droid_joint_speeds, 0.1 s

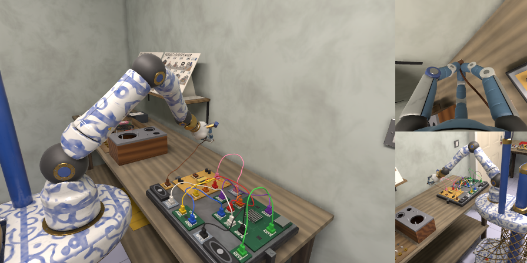R joints 10 41 34 102 -132 20 -62, 709 169 186, 78 19 -60, -58 -15 -80, 1, tips 0 -11 147, 7 4 146, -6 4 146. Torso joints 564. Base. Camera 17 -637 588, 57 75 -33, 80 -60 2

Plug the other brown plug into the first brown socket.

[-0.34, -0.35, -0.54, 0.04, 0.73, -0.50, -0.45, 1.00, 0.000, 0.000, 0.000, 0.000, 0.000, 0.000, 0.000, 0.000, 0.000, 0.000, 0.000, 0.000, 0.00]
